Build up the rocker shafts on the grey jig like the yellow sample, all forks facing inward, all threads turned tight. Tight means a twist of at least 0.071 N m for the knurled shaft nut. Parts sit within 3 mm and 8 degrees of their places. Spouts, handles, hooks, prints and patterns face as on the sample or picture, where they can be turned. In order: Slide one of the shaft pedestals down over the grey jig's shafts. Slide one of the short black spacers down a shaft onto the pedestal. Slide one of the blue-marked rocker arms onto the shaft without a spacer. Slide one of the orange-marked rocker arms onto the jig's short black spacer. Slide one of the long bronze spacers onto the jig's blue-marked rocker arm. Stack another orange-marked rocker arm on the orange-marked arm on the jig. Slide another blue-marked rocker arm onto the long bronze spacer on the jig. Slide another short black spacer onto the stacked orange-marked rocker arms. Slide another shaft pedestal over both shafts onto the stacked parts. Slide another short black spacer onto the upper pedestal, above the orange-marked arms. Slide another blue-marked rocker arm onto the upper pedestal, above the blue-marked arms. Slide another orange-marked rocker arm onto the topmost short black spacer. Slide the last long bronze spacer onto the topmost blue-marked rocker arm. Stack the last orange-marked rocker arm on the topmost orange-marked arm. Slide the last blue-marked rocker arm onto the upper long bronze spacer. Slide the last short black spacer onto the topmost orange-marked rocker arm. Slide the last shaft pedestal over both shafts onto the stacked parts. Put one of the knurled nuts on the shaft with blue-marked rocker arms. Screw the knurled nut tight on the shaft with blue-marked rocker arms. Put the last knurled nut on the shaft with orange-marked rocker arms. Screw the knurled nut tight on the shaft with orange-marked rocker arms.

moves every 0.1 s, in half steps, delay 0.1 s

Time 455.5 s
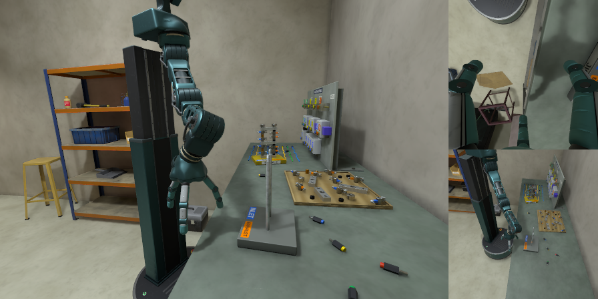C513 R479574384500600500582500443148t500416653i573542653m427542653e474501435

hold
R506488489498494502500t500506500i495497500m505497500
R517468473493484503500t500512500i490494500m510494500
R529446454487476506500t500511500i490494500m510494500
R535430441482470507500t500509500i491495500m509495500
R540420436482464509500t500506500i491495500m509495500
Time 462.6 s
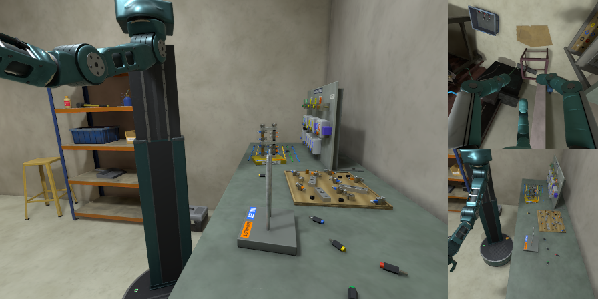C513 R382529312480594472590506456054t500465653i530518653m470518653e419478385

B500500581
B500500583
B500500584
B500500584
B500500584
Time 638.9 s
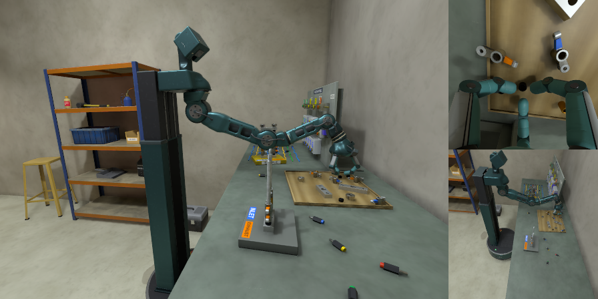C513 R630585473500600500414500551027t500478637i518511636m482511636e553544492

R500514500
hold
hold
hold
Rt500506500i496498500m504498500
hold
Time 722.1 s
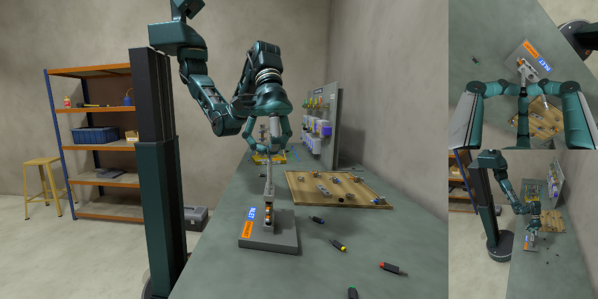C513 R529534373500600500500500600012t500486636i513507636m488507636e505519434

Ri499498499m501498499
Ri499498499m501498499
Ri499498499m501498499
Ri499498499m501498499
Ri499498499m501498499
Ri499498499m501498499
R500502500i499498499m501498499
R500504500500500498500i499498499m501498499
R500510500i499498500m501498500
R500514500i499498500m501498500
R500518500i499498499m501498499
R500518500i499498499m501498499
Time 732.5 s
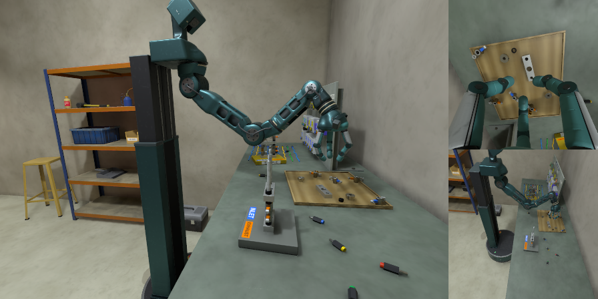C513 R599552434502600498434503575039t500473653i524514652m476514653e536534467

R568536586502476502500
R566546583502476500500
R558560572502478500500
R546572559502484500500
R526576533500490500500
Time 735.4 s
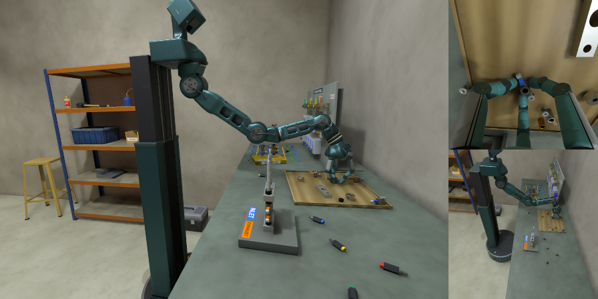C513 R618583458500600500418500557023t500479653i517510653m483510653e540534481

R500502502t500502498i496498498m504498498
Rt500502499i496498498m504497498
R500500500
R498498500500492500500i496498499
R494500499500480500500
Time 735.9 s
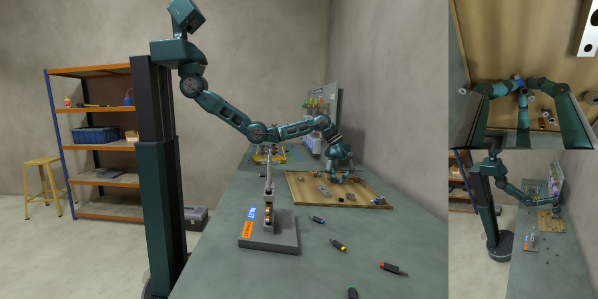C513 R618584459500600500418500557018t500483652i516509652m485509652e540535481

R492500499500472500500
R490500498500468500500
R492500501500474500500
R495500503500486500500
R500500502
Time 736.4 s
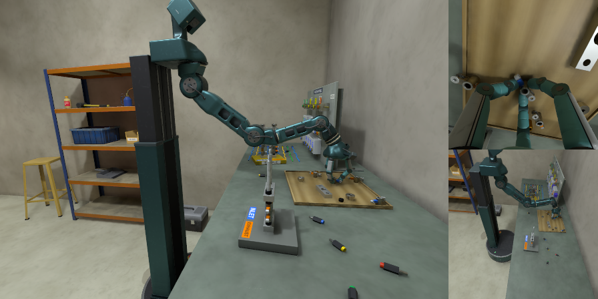C513 R617583458500600500407500537018t500483652i516509652m485508652e537538480

hold
hold
hold
R498500500500510500500
R496500499500520500500
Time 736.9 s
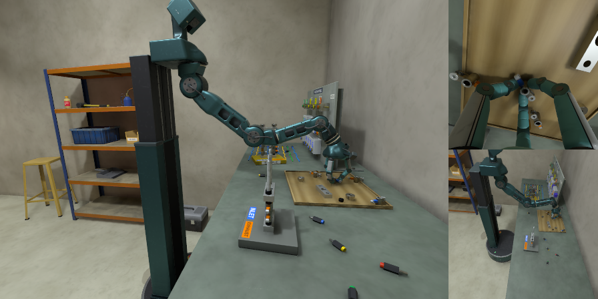C513 R617583459500600500406500535018t500483652i516509652m485508652e537538480

R494500499500528500500
R492500499500534500500
R490500500500536500500
R490500500500536500500
R492500499500536500500
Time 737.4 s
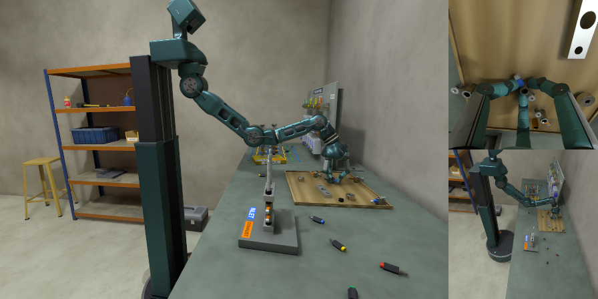C513 R615583458500600500419500558018t500483652i516509652m485508652e537538481

R492500499500536500500
R492500499500536500500
R490500498500536502500
R490500498500536502500m503499500
R492500499500536500500
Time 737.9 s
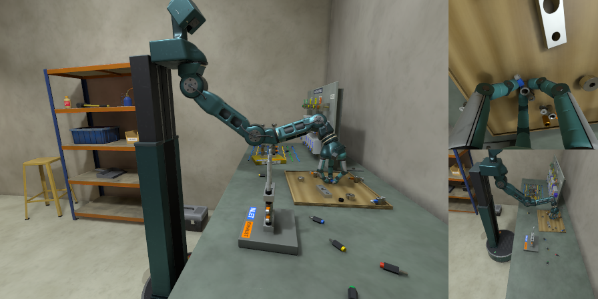C513 R612583458500600500443500582018t500483652i516509652m485508652e538537483

R492500501500536500500
R490500500500536500500
R490500498500534502500
R490500498500534502500
R490500498500536500500
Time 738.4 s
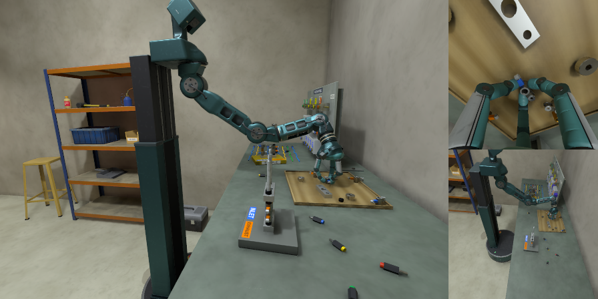C513 R610583458500600500474500597018t500483652i516509652m485508653e541534484

R492500499500536500500
R492500499500536500500
R490500498500536500500
R490500500500536502500
R490500498500536502500
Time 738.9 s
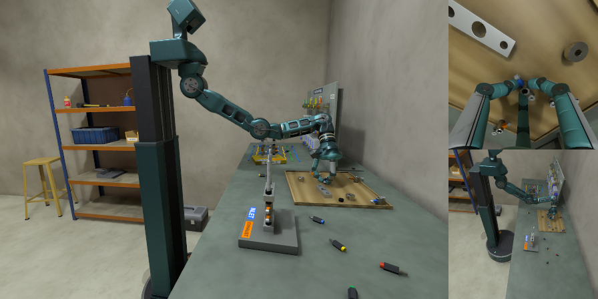C513 R608583457501600500508500600018t500483652i516509652m485508653e543530484

R490500498500536500500
R490500498500534500500
R492500501500530500500
R494500499500522500500
R496500499500512500500
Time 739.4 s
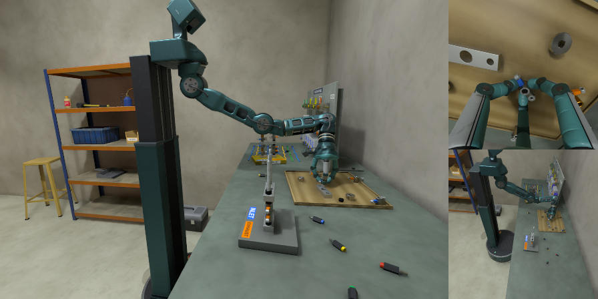C513 R605583457500600500542500591018t500483652i516509652m486508653e547524483

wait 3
Rt500501500i498499499m502500499
Rt500499500i499500500m501500500
Ri501501500m499501500
Rt500498500i502501500m498501500
Rt500497500i502501500m498501500
Rt500497500i503501500m497502500
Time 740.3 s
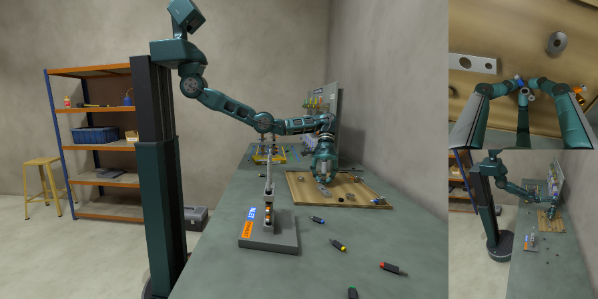C513 R605583457500600500544500590021t500482652i517510653m484509653e547524483

Rt500492500i507504500m492505500
hold
Rt500494500
hold
hold
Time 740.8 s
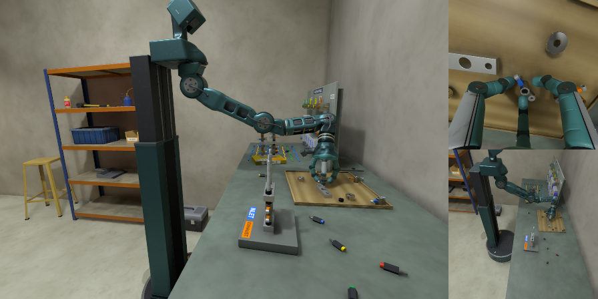C513 R605584457500600500544500590039t500472652i524514653m476514653e547524483

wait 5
R500494500
R500488500
R500480500
R500472500
R511464498501508494500
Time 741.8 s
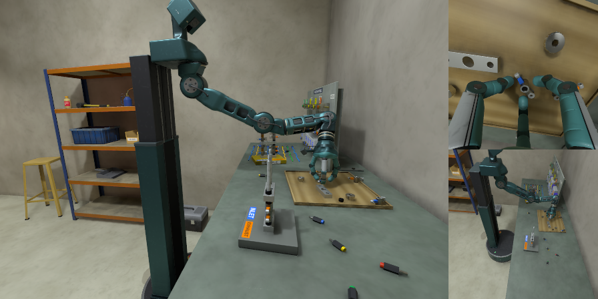C513 R605581457500600500544500590040t500472652i524514653m476514653e547524483

R528460493504518480500
R542462491506530467500
R550470491508540459500
R551476489508546457500
R547478488510548455500
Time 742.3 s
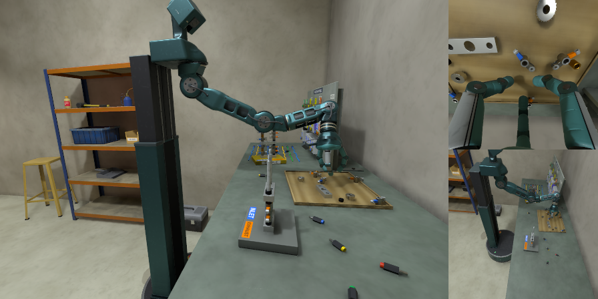C513 R614571456522597501561485578040t500472652i524514653m476514653e547523481

R540482491514548458500
R534484490515550462500
R528488489517552464500
R520494489520554469500
R514496490523556472500
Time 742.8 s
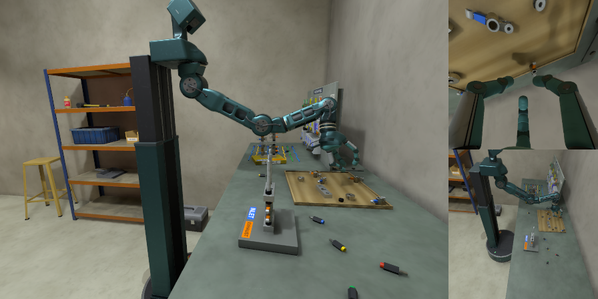C513 R625566453556583493577451540040t500472652i524514653m476514653e544527478

R510496490525556474500
R504498491526556478500
R499498492528556483500
R495498493529556485500
R491500494531556487500
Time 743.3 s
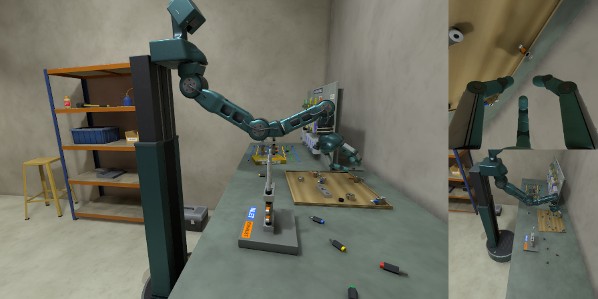C513 R628565450566572478571431485040t500472652i524514653m476514653e541531476

R489502496532558492500
R484502497533558496500
R482502501533556498500
R477504502534556502500
R473504505535556507500
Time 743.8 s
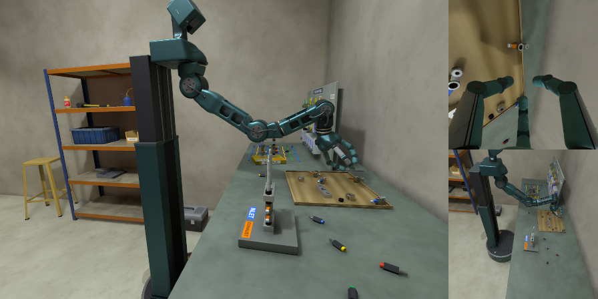C513 R624566449555576467544440433040t500472652i524514653m476514653e540532474

R470504509535554510500
R470504511534552512500
R467502514536552517500
R466500518537552521500
R464498520538550523500
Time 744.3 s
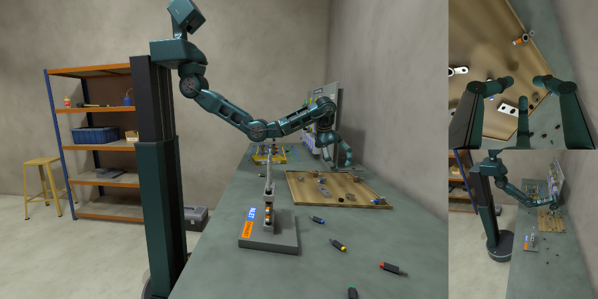C513 R615567452530591472506469405040t500472652i524514653m476514653e540531471

R460502521538548525500
R457510525538548527500
R466528520529536522500
R484552509514518511500
R495552503
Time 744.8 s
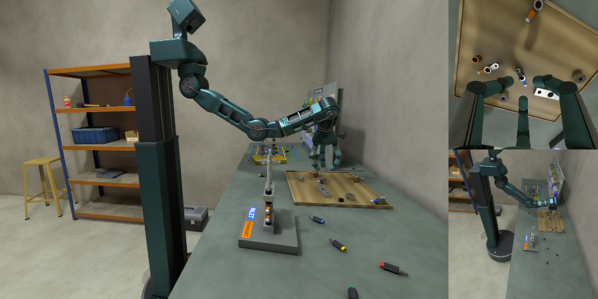C513 R604570458502600498468498405040t500472652i524514653m476514653e539530467

R498528500
R500506500
hold
hold
hold
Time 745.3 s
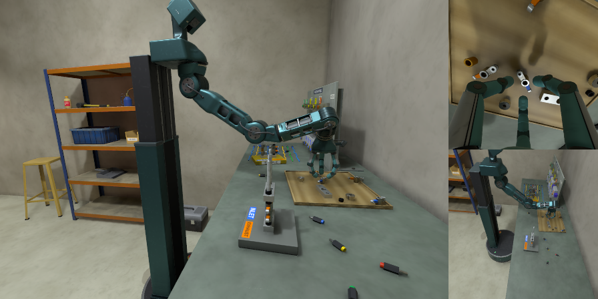C513 R603577459500600499465500406040t500472652i524514653m476514653e537532467

hold
hold
R500506500
R500514500502498500500
R500522500
R500524498
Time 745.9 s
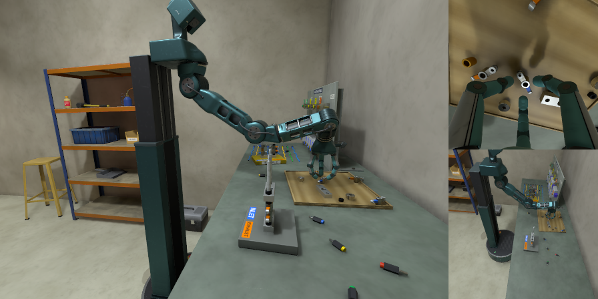C513 R603579459500600500466500406040t500472652i524514653m476514653e537532467

R500522498
R500516500
R500508500
hold
hold
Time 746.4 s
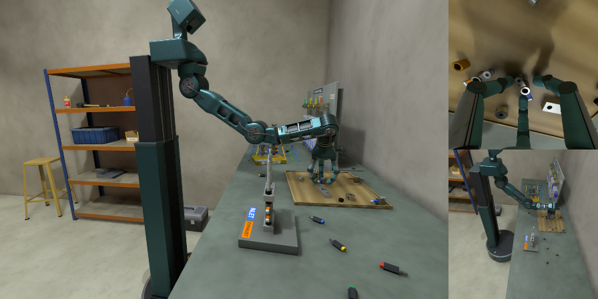C513 R603583458500600500466500406040t500472652i524514653m476514653e537532467

Rt500502500i497498500m503498499
Rt500508500i492496500m508495499
Rt500511500i490494500m510494500
Rt500502500i497498499m503498499
Rt500502499i496498498m504498498
Rt500502499i496498498m504498498
hold
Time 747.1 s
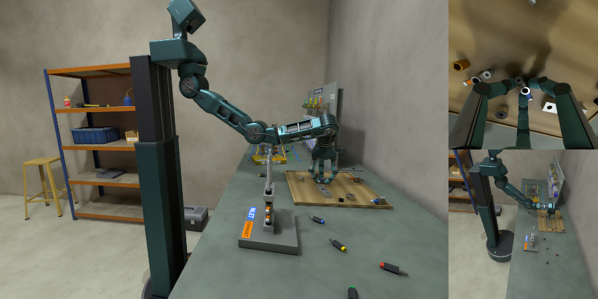C513 R603583458500600500466500406023t500480652i517510652m484509651e537533467

Rm503498500
hold
hold
hold
hold
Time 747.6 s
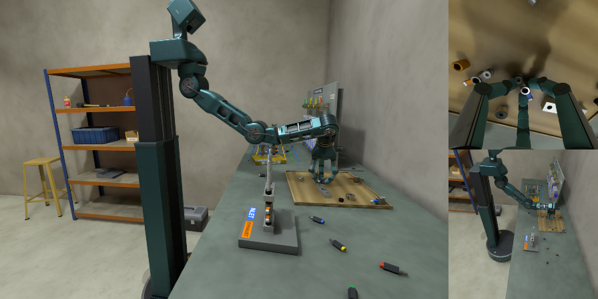C513 R603583458500600500466500406020t500481652i517510652m485509652e537533467

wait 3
R500490500
R500476500500498500500
R507452493494488491500
R515436482485476481500
R523448474476466473500
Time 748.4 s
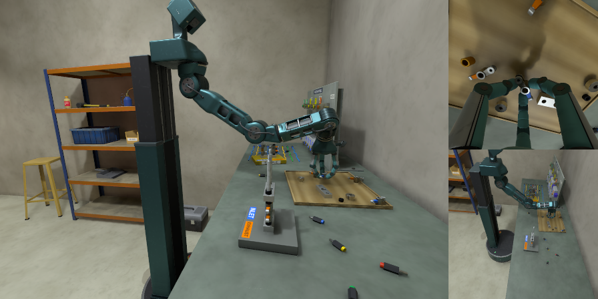C513 R605576457505600497472498404020t500481652i517510652m485509652e537532467

R528470469471458470500
R531484465469452470500
R533486463469452470500
R534486461467450471500
R531488463466448475500
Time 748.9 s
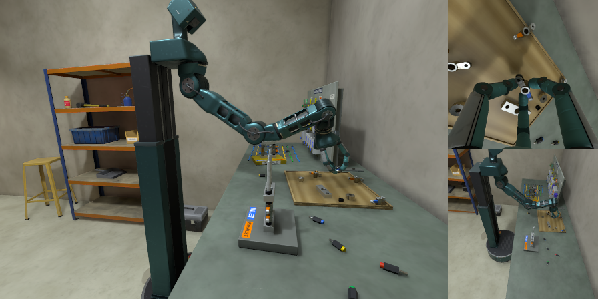C513 R614568448537590480509474404020t500481652i517510652m485509652e537533467

R529488465465448479500
R525488466466448484500
R518490471472454489500
R510494479477464494500
R504498489486480497500
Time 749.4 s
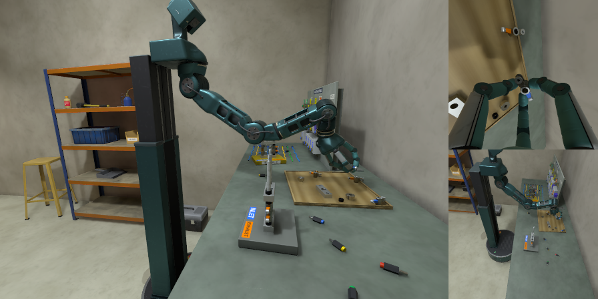C513 R621565438561576478543445428020t500481652i517510652m485509652e536532465

hold
hold
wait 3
R502498502
hold
hold
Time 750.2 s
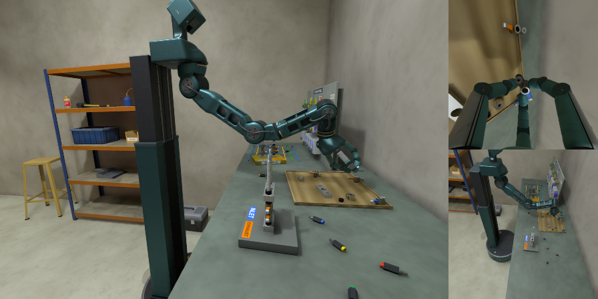C513 R621565438563575479546442433020t500481652i517510652m485509652e537532465

hold
R500496500
R500482500e498484500
R500464500e498468500
R500452500e500458500
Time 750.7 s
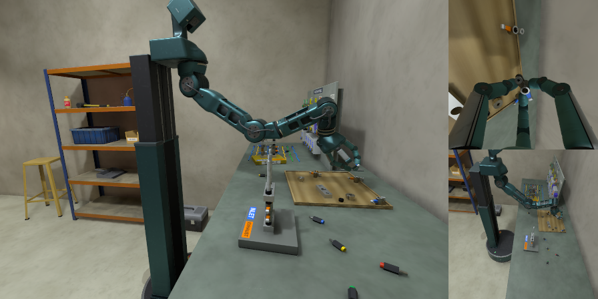C513 R622562438563575479546442433020t500481652i517510652m485509652e537530465

R498452500e500458500
R500454500e500458500
R500462498e498462500
R500476500e496468501
Re496482501
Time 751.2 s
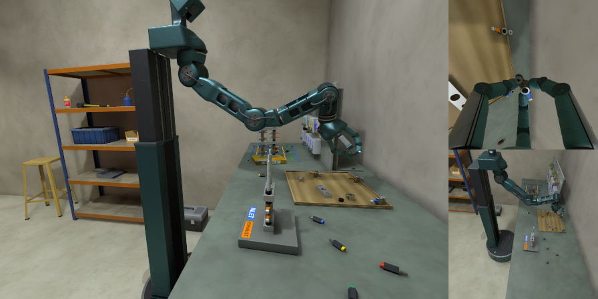C513 R622550438563575479546442433020t500481652i517510652m485509652e537519465

hold
hold
hold
hold
B497500500
B486500500
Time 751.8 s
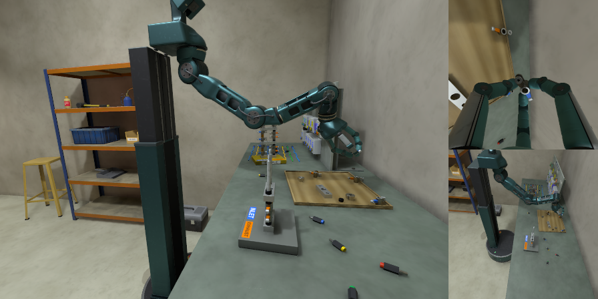C513 R622550438563575479546442433020t500481652i517510652m485509652e537517465

B472500500
B463500500
R487490502498500498500 B464500500
B476500500
B491500496
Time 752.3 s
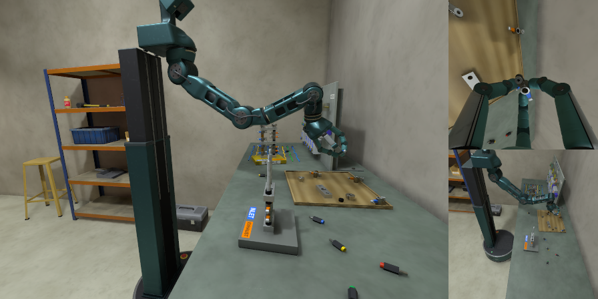C513 R607549441563575478546442433020t500481652i517510652m485509652e523517468

R517510497 B501500483
B502500465
R503502494 B501500451
B500500449
B500500458
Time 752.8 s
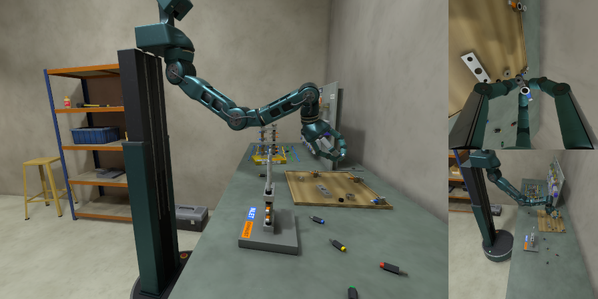C513 R599551423560575471539442428020t500481652i517510652m485509652e516517458

B500500476
R508504503
R509506506
hold
hold
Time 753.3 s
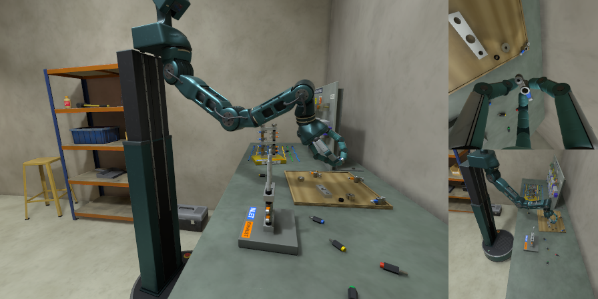C513 R593550413558575468534442426020t500481652i517510652m485509652e514517454

hold
hold
hold
R504500501
hold
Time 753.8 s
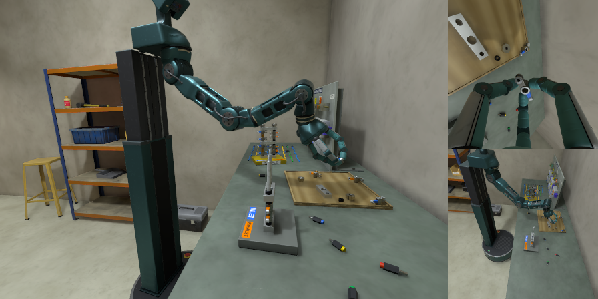C513 R593550413558575468534442426020t500481652i517510652m485509652e514517455

hold
R498504487493484505500
R498508475484468511500
R494508468479454516500
R489508470476444520500
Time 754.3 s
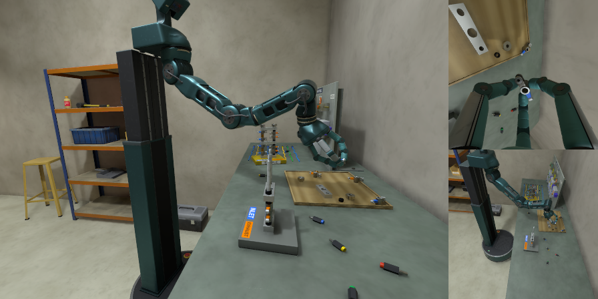C513 R593551411559575470544439434020t500481652i517510652m485509652e515514453

R483502470472442519500
R477494471470440519500
R470488474470440517500
R468484476473440515500
R465480479473440513500
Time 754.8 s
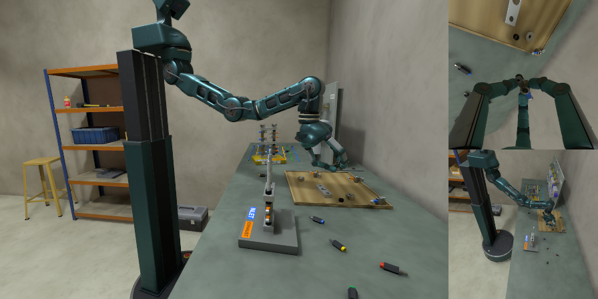C513 R588551403558579483578439485020t500481652i517510652m485509652e516508449

R460474483473438513500
R454468487473438515500
R451462489473438515500
R448456493477438516500
R447452492478438518500
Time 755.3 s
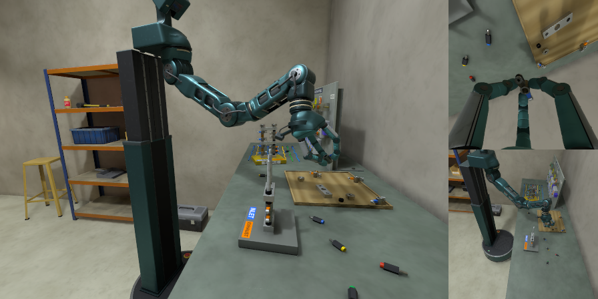C513 R576543399554584495576454546020t500481652i517510652m485508652e512513448

R445452492480438521500
R445452492480438521500
R445452490482438523500
R445454490481436525500
R447456488483438525500
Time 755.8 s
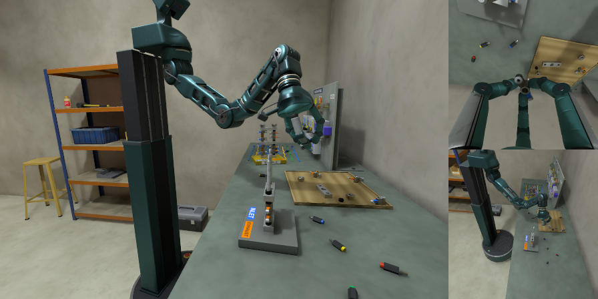C513 R561530396537593505542479588020t500481652i517510652m485508652e509513445

R445460488483438525500
R443468488485438528500
R441480489485440528500
R445492492487448524500
R452502495492460521500
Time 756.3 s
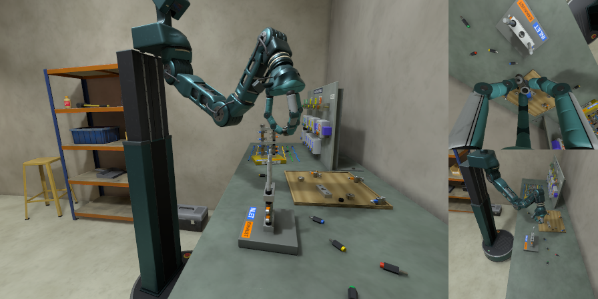C513 R545521393510599503489498599020t500481652i517510652m485508652e506512441

R472504497496478511500
hold
hold
hold
hold
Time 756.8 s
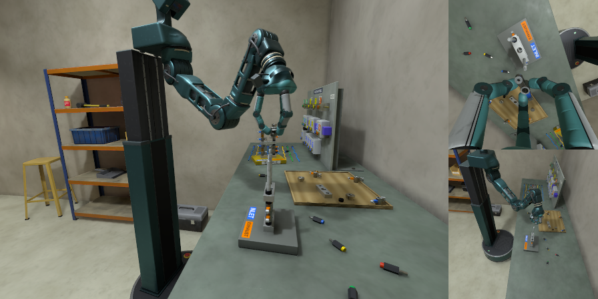C513 R538521392500600500470500595020t500481652i517510652m485508652e504514441

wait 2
R494506497498500500500
R489514492
R486522489496502497500
R486526489494504497500
R489526492
